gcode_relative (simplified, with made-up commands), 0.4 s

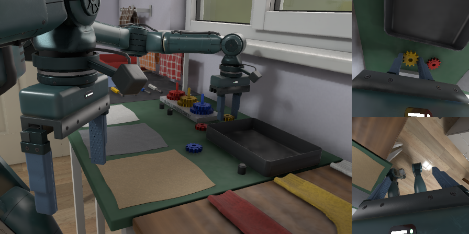R 334 -113 130, 0 0 -100, 0 -100 0, 110. L 481 480 39, 0 0 -100, -77 -64 0, 39. Base. Camera 530 -422 327, -21 92 -32, 97 23 3

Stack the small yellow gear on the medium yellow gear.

T2 G91 G1 X-9.7 Y9.1 Z61.6 A0.0 B0.0 C0.0 S26.7
